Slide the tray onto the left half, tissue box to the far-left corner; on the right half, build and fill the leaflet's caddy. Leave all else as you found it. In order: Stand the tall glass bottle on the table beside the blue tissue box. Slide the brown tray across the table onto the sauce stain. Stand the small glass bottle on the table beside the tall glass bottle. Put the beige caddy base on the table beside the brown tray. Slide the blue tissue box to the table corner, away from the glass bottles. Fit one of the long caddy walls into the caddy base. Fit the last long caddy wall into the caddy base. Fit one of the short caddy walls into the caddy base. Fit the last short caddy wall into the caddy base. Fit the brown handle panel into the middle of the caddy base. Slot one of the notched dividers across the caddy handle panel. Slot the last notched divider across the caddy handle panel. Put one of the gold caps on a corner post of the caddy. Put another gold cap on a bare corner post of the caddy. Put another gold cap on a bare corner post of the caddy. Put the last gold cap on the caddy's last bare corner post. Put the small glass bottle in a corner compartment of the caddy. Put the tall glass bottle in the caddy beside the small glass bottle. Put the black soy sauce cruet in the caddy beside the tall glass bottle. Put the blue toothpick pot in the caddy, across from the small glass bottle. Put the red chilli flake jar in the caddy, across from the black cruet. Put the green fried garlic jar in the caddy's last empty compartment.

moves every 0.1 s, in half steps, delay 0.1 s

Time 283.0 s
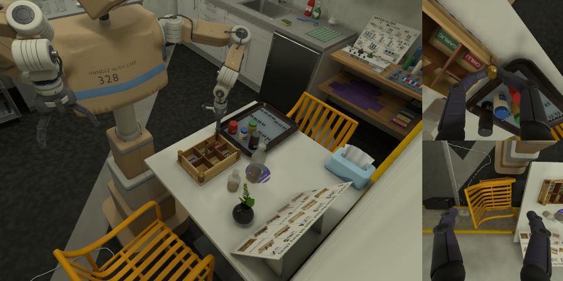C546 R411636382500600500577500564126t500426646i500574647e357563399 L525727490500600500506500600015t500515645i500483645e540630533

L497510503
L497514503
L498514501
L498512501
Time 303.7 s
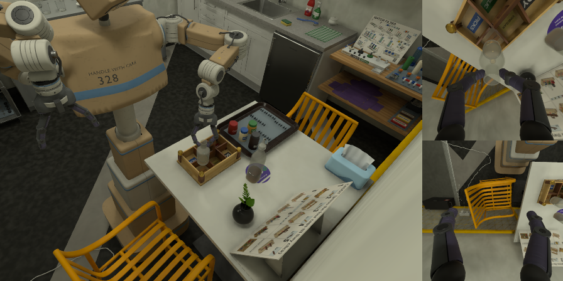C546 R411636381500600500577500564126t500426646i500574647e357563399 L507701437499597474600500494022t500519646i500480646e533621500

hold
hold
hold
L499498503
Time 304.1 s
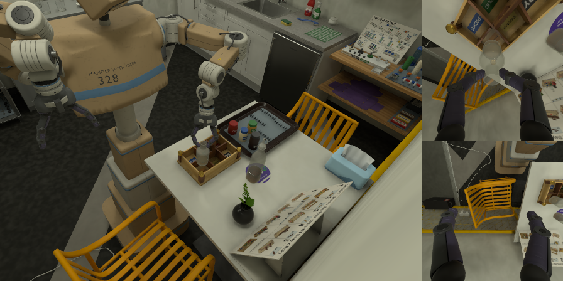C546 R411636382501600500577500564126t500426646i500574647e356563399 L507701437498597474600500494022t500519646i500480646e533621500

L500498500
L501498497
hold
hold
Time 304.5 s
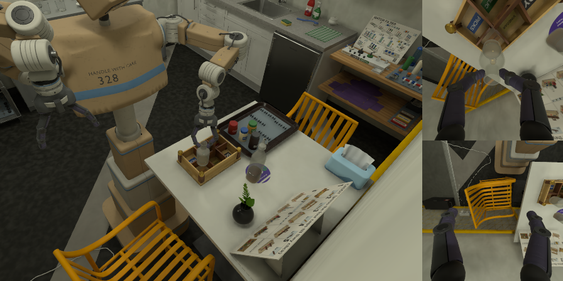C546 R411636382501600500577500564126t500426646i500574647e356563399 L508701436498597474600500494022t500519646i500480646e533621500

hold
L500506504
L500518504
L500528504
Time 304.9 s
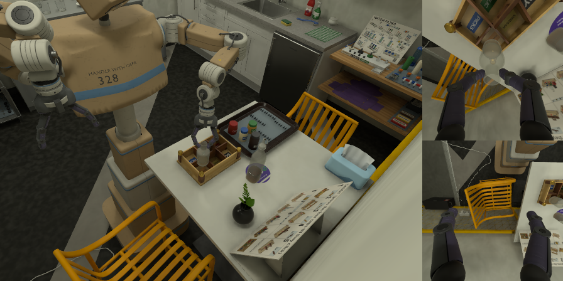C546 R411636382501600500577500564126t500426646i500574647e356563399 L508703437498597475600500494022t500519646i500480646e533622500

L499530503
L499538503
L499544503
L499542503
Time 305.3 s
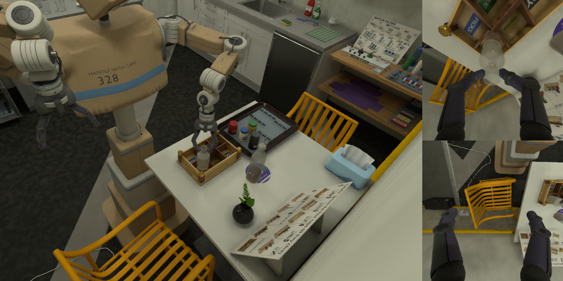C546 R411636381501600500577500564126t500426646i500574647e356563399 L508710437498597475600500494022t500519646i500480646e533628499

L499536503
L499524503
L499516503
hold
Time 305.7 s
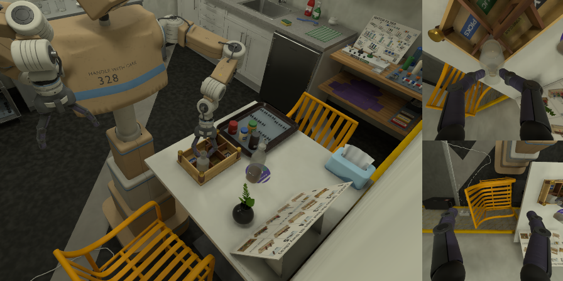C546 R411636382501600500577500564126t500426646i500574647e356563399 L508718436498597475600500494022t500519646i500480646e532632499

hold
L499498503
hold
Lt500489496i500516495
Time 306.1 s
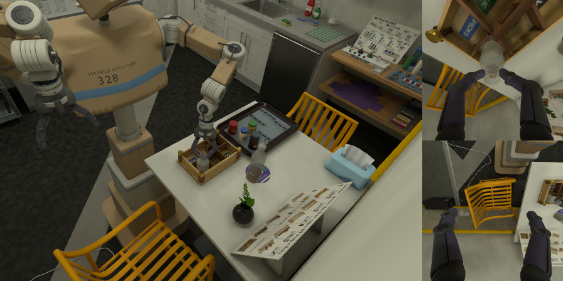C546 R411636382501600500577500564126t500426646i500574647e356563399 L508718436498597474600500494022t500519645i500480646e532632499

Lt500496499i500506499
Lt500501500i500499500
Lt500503500i500497500
Lt500505500i500495500
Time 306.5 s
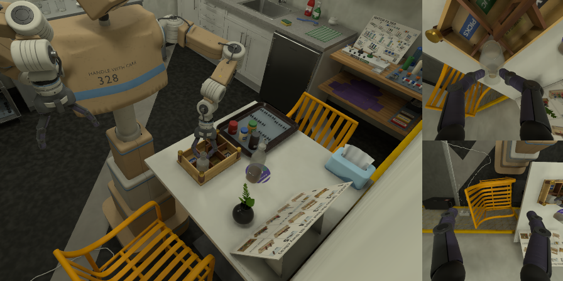C546 R411636381501600500577500564126t500426646i500574647e357563399 L508718436498597474600500494025t500520646i500478647e532632499

Lt500513500i500488500
Li500491500
Lt500507500i500494500
hold
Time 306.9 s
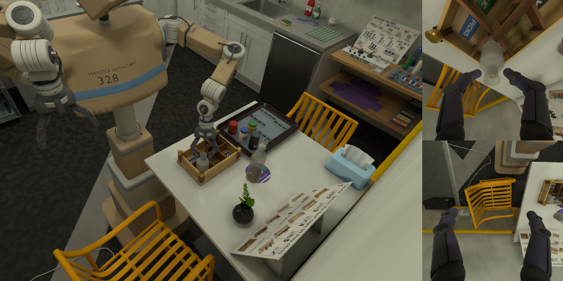C546 R411636382501600500577500564126t500426646i500574647e357563399 L508719437498597474600500494047t500532646i500469647e532632499

hold
L499494503
L499476503
L499454503
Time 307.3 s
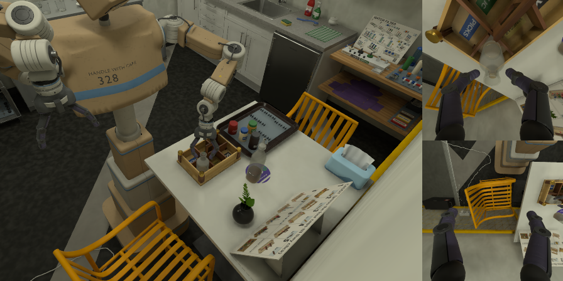C546 R411636382501600500577500564126t500426646i500574647e357563399 L508718437498597474600500494047t500532646i500468647e532631500

L503428503
L514410503
L532402505498500501500
L552402506496500500500e513436534
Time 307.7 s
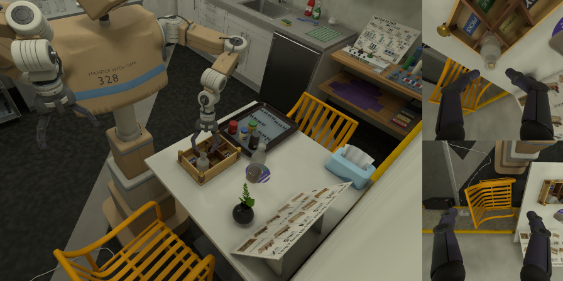C546 R411636381501600500577500564126t500426646i500574647e356563399 L510703437499597474600500494048t500532646i500468647e534622503

L569412507e509434535
L583422508496500501500e509444539
L594432508496500500500e506456538
L600442508494500500500
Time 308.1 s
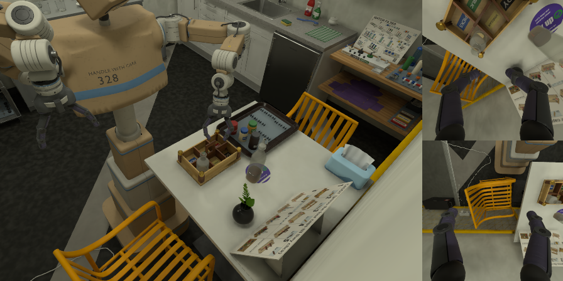C546 R411636382501600500577500564126t500426646i500574647e356563399 L525686438498596471600500494048t500532646i500468647e536610511

L602450509494500500500
L604454508494500500500
L607462510493500498500
L605470510493500498500
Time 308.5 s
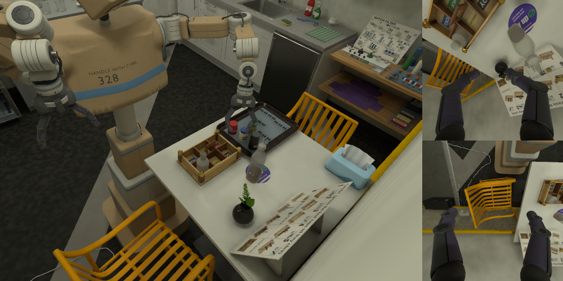C546 R411636382501600500577500564126t500426646i500574647e356563399 L547676439497594466600501494048t500532646i500468647e537607515

L596484510495500498500
L580500507497500497500
L548514503497498497500
L522522502
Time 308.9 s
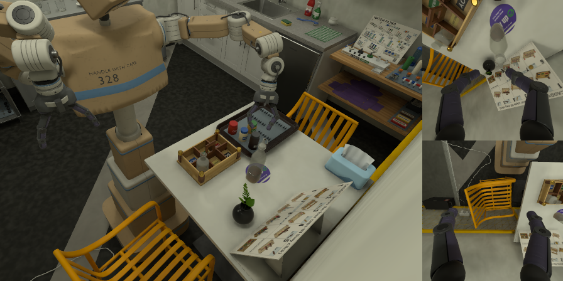C546 R412636382500600500577500564126t500426646i500574647e356563399 L566674440497593463600501494048t500532646i500468647e535607510

L505516502
hold
L494498502
hold
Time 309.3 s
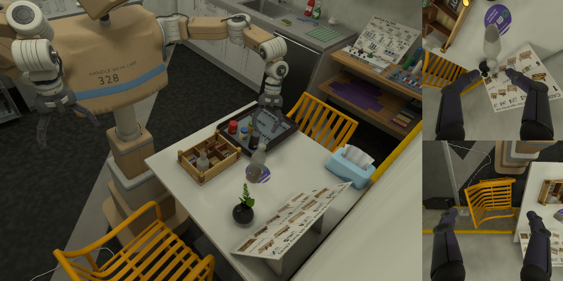C546 R411636382500600500577500564126t500426646i500574647e356563399 L568677440498593462600500494048t500532646i500468647e536608511

hold
hold
hold
L494498502
L492498501
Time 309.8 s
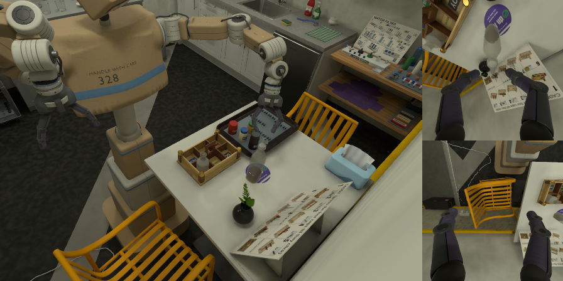C546 R411636382500600500577500564126t500426646i500574647e356563399 L568677440498593463600500495048t500532646i500468647e536608511

hold
hold
hold
L497510497
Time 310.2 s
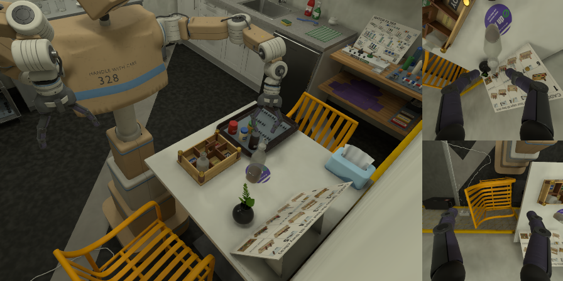C546 R411636382500600500577500564126t500426646i500574647e356563399 L567677440498593462600500495048t500532646i500468647e536608511

L497526493
L496536489
L497538486
L496540484
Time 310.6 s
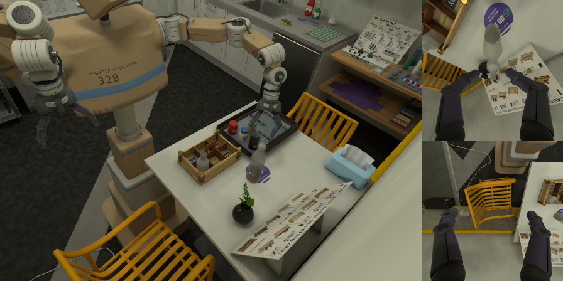C546 R411636382500600500577500564126t500426646i500574647e356563399 L567684438498593463600500494048t500532646i500468647e536612508

L496540484
L494540485
L494540485
L496532489
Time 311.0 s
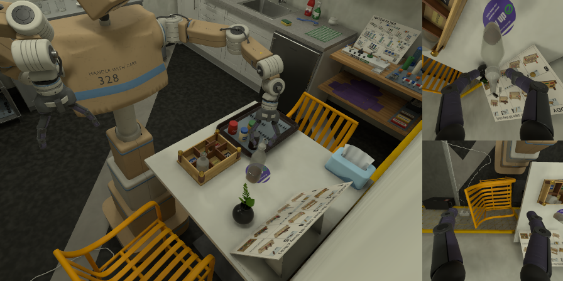C546 R411636382500600500577500564126t500426646i500574647e356563399 L567693434498593463600500494048t500532646i500468647e534617503

L495522493
L495510498
hold
hold
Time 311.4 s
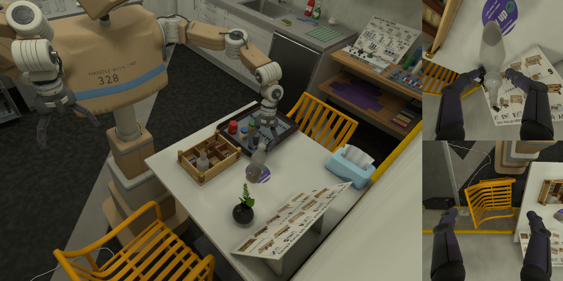C546 R411636382500600500577500564126t500426646i500574647e356563399 L567697432498593463600500494048t500532646i500468647e533620501

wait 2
Lt500494500i500506500
Lt500488500i500512500
Lt500488500i500512500
Lt500489500i500512500
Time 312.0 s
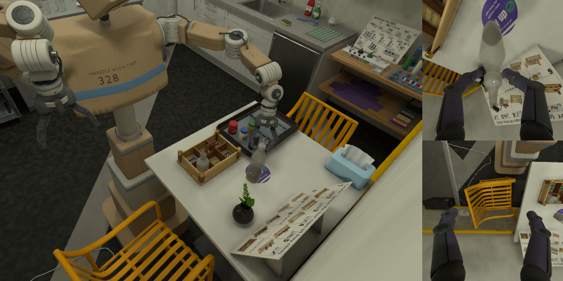C546 R411636382500600500577500564126t500426646i500574647e356563399 L567697432498593463600500495029t500522646i500477647e534620501

Lt500497499i500505498
Lt500492497i500512495
Lt500486493i500522490
Lt500482493i500525489
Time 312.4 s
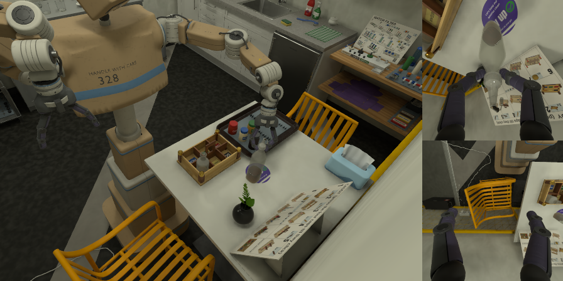C546 R411636382500600500577500564126t500426646i500574647e356563399 L567697432498593463600500495021t500519645i500481646e534620501

hold
Li500525489
hold
hold
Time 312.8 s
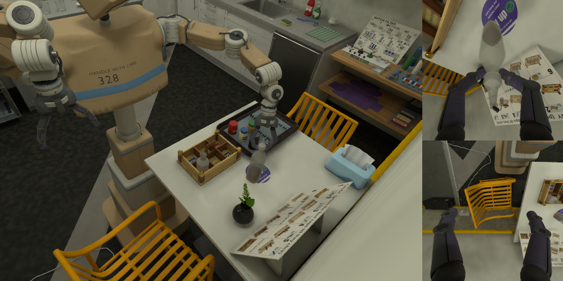C546 R411636382500600500577500564126t500426646i500574647e356563399 L567697432498593463600500494020t500519645i500481646e534620501

L494494502
L494482502
L493466503
L486448508
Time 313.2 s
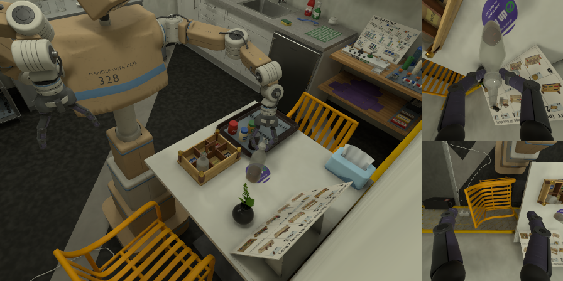C546 R412636382500600500577500564126t500426646i500574647e356563399 L567695432498593463600500495020t500519645i500481646e534618502

L475438512
L453436518
L435440526501498502500
L422448531e512474553
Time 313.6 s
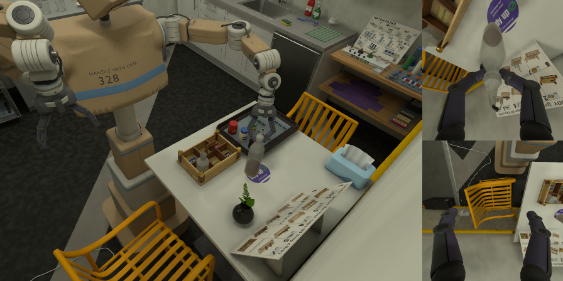C546 R411636382500600500577500564126t500426646i500574647e356563399 L560683435499593462600499495020t500519645i500481646e537612511

L414454532501498502500
L412462532501498502500
L410464533501496502500
L412468532e501486523
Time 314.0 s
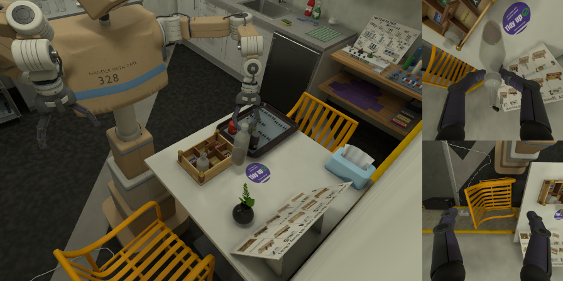C546 R411636382500600500577500564126t500426646i500574647e356563399 L543675442500593462600499498020t500519645i500481646e539609522

L415474531501498502500e497476520
L423484528501498502500e496478512
L432492524e498488505
L447502519e499498498
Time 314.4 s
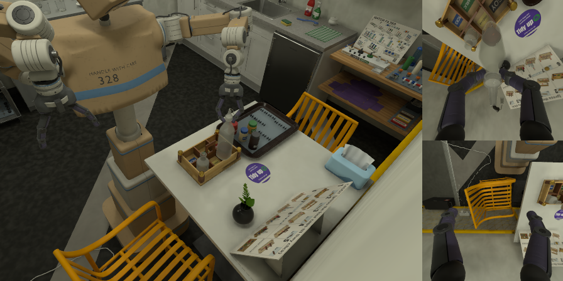C546 R411636382500600500577500564126t500426646i500574647e357563399 L527673447501593462600499500020t500519645i500481646e538605526

L464512512501500502500
L481516507
L491516504
hold
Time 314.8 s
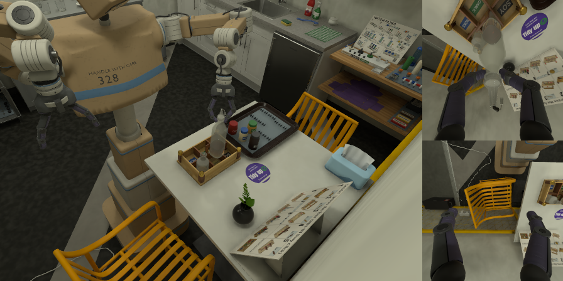C546 R411636382500600500577500564126t500426646i500574647e357563399 L523676449500593462600500500020t500519645i500481646e539607526

L497500503
hold
hold
L496494501
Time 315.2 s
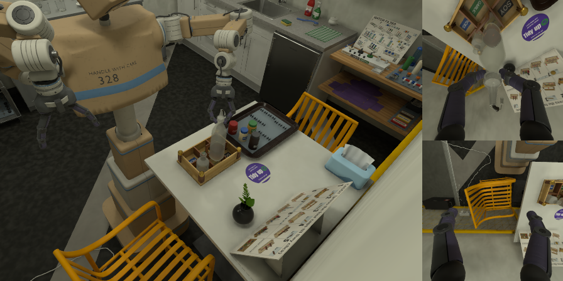C546 R411636382500600500577500564126t500426646i500574647e356563399 L523677449500593462600500500020t500519645i500481646e539607526

hold
L498494501
hold
L498494501
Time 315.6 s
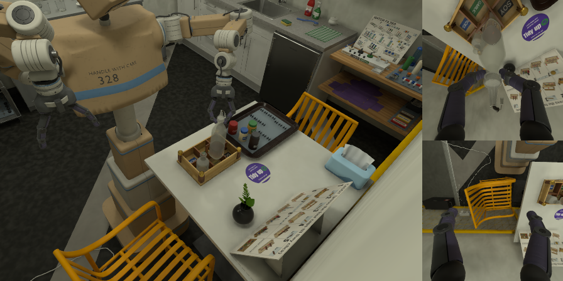C546 R411636382500600500577500564126t500426646i500574647e357563399 L523677449500593462600500500020t500519645i500481646e539607526

hold
hold
hold
L495504504
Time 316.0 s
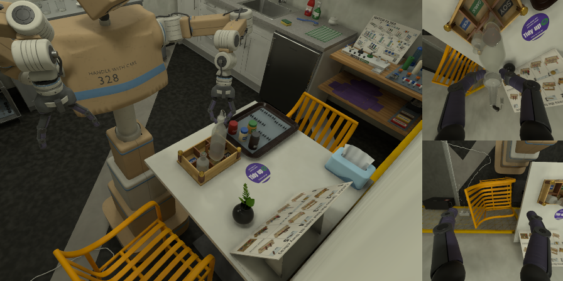C546 R411636382500600500577500564126t500426646i500574647e357563399 L523677449500593462600500500020t500519645i500481646e539607526

L492516507
L492524507
L496528506t500483493i500524490
L497536503
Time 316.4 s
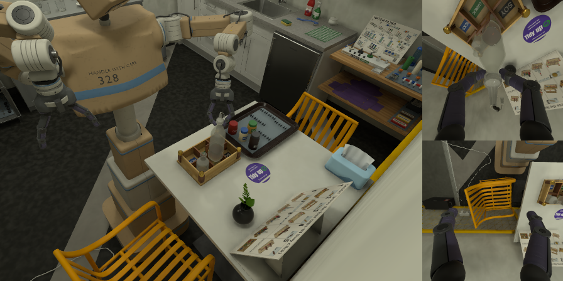C546 R411636382500600500577500564126t500426646i500574647e357563399 L522682450500593463600500500020t500519645i500481646e539610526

L497544503
L496542501
L497532503
L497522503
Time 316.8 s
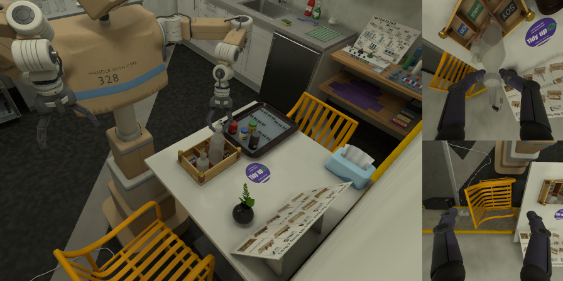C546 R412636382500600500577500564126t500426646i500574647e357563399 L522692450500593463600500500020t500518645i500481646e540615525

L497514503
L496504501
hold
L496498501
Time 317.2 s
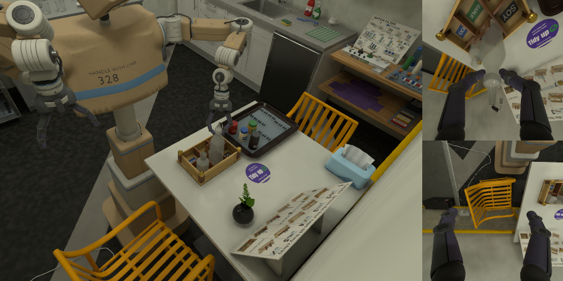C546 R411636382501600500577500564126t500426646i500574647e356563399 L522694450500593462600500500020t500518645i500481646e540617525

hold
L498500501t500487495i500519493
Lt500496498i500507498
Lt500501500i500499500
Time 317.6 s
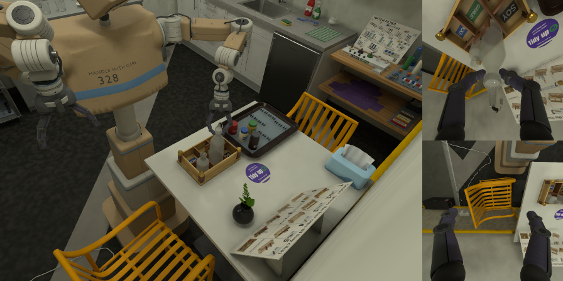C546 R411636382500600500577500564126t500426646i500574647e357563399 L523694450500593462600500500021t500519645i500481646e540617525

Lt500503500i500497500
Lt500504500i500495500
L496498501t500517500i500482500
Lt500519500i500485500
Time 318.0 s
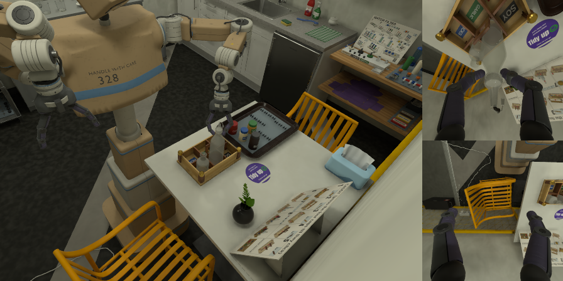C546 R411636382500600500577500564126t500426646i500574647e357563399 L522694450500593462600500500034t500526646i500475646e540617525

Lt500513500i500489500
Lt500503500
hold
L498494501
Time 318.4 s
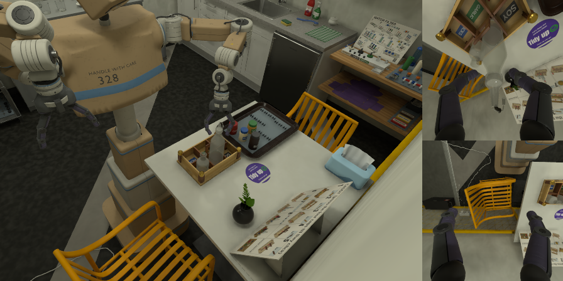C546 R411636382500600500577500564126t500426646i500574647e357563399 L522694450500593462600500500057t500538646i500464646e540617525

L498478501
L498458501
L496440501e496462500
L497432503
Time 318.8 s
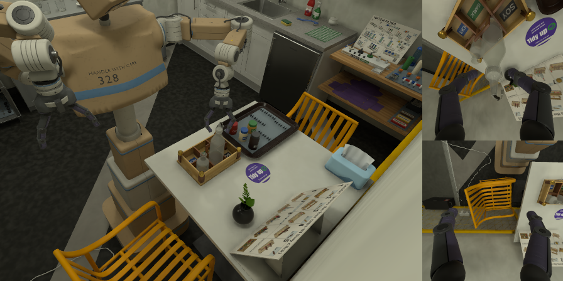C546 R411636382500600500577500564126t500426646i500574647e357563399 L522687450500593462600500500056t500537646i500464646e540613526

L497436503
L501446508
L509466524504502500500
L522486545509506501500
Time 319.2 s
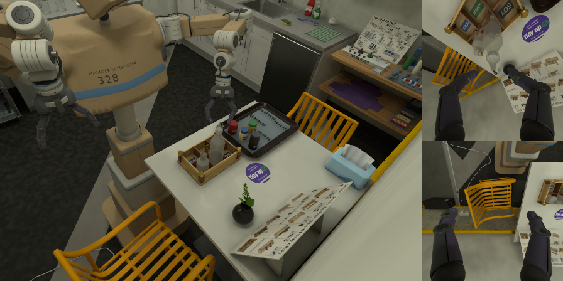C546 R411636382501600500577500564126t500426646i500574647e357563399 L523676452500593463600500499056t500537646i500464646e539607528

L538508565514512499500e498488539
L551526576517514500500e499494546
L563536578519516499500e501512536
L570544574521516498500
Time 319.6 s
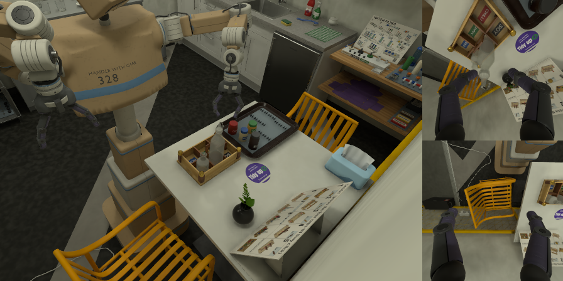C546 R411636382501600500577500564126t500426646i500574647e357563399 L533681466497596473600500490056t500537646i500464646e539607537

L578548562520516496500
L582550550519514495500
L586554537519514495500
L586556528517514493500
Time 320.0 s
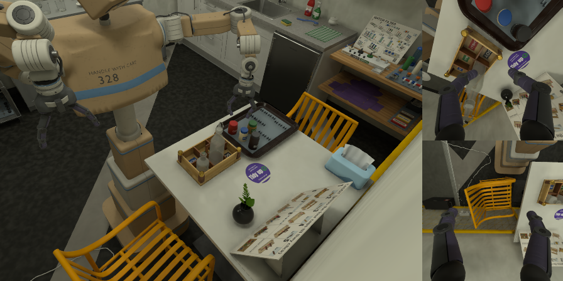C546 R412636382500600500577500564126t500426646i500574647e357563399 L551692477496599487598501479056t500537646i500464646e540611536

L587558520517514493500
L583560510514514492500
L568562503512510493500
L551562499508508493500
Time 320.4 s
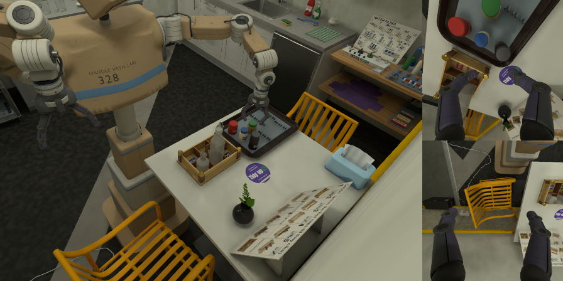C546 R412636382500600500577500564126t500426646i500574647e357563399 L568705480498600498595502470056t500537646i500464646e540616523

L527550498504504494500
L508534499
L497516499
hold
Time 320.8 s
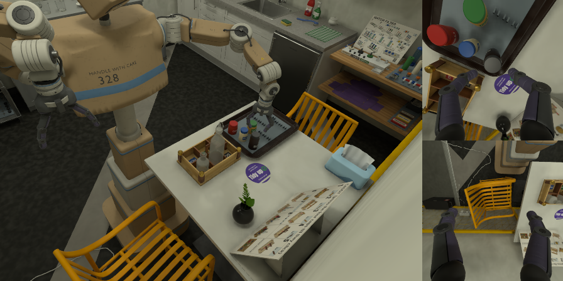C546 R411636382500600500577500564126t500426646i500574647e356563399 L572713480499600500595500469056t500537646i500464646e539621518

hold
hold
L496510500
L496524500
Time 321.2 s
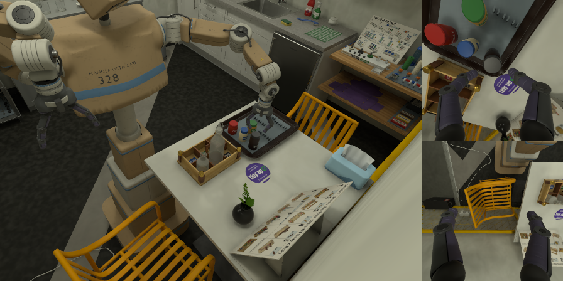C546 R411636382500600500577500564126t500426646i500574647e356563399 L572715480500600499595500469056t500537646i500464646e539622518

L496536500
L496536500
L496532501
L496524501
